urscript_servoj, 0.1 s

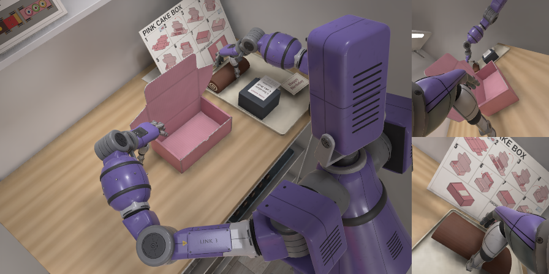R joints 94 36 -66 47 65 -51 9, 709 -318 58, 0 0 -100, 100 3 0, 88, tips 15 -5 125, 21 98 125, 4 99 125, -12 99 121. L joints 89 47 -52 78 107 -74 -64, 572 189 166, 16 -17 -97, -11 98 -19, 96, tips 15 12 123, 21 -106 124, 4 -106 125, -12 -107 121. Torso joints 449. Base. Camera -63 572 1178, 43 -42 -80, -72 -70 -2
servoj([1.6470, 0.6199, -1.1580, 0.8211, 1.1378, -0.8932, 0.1509]) # right
rq_move(21) # right
set_thumb([0.015, -0.005, 0.125]) # right
set_index([0.021, 0.098, 0.125]) # right
set_middle([0.004, 0.099, 0.125]) # right
set_ring([-0.012, 0.099, 0.121]) # right
servoj([1.5560, 0.8286, -0.9015, 1.3623, 1.8748, -1.2971, -1.1145]) # left
rq_move(0) # left
set_thumb([0.015, 0.012, 0.123]) # left
set_index([0.021, -0.106, 0.124]) # left
set_middle([0.004, -0.106, 0.125]) # left
set_ring([-0.012, -0.107, 0.121]) # left
set_torso([0.449])
set_base([0.000, 0.000, 0.0000])

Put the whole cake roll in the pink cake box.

servoj([1.6156, 0.5947, -1.1717, 0.7674, 1.1500, -0.8328, 0.1286]) # right
rq_move(20) # right
set_middle([0.004, 0.100, 0.125]) # right
set_thumb([0.015, 0.013, 0.123]) # left
set_middle([0.004, -0.107, 0.125]) # left
